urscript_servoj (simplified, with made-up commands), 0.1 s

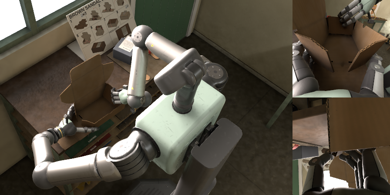R joints 94 0 -145 122 -84 -67 152, 499 -134 920, 80 -2 -60, 8 99 9, 11, tips 0 -19 145, 23 18 146, 0 10 147, -23 -1 142. L joints 51 39 -87 67 -26 56 120, 517 62 876, -8 -98 -19, -100 9 0, 126, tips 0 84 139, 23 -88 137, 0 -83 141, -23 -80 143. Torso joints 813. Base. Camera -224 608 2348, 34 -47 -81, -74 -67 8
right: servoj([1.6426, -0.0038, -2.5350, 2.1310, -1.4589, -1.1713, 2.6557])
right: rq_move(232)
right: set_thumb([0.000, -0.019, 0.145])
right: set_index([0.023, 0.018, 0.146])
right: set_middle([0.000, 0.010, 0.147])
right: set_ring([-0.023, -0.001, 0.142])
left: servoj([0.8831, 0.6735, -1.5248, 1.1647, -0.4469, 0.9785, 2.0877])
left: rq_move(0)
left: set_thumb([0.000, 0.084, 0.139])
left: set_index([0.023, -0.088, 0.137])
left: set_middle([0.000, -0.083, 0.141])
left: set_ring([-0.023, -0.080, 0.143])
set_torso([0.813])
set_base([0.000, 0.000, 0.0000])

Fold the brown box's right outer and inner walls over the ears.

right: servoj([1.6481, -0.0025, -2.5281, 2.1344, -1.4379, -1.1601, 2.6327])
right: set_thumb([0.000, -0.020, 0.145])
right: set_index([0.023, 0.018, 0.147])
left: servoj([0.8818, 0.6717, -1.5215, 1.1654, -0.4469, 0.9758, 2.0919])
left: set_thumb([0.000, 0.072, 0.145])
left: set_index([0.023, -0.084, 0.139])
left: set_middle([0.000, -0.073, 0.146])
left: set_ring([-0.023, -0.074, 0.146])
set_base([0.000, 0.000, 0.0002])
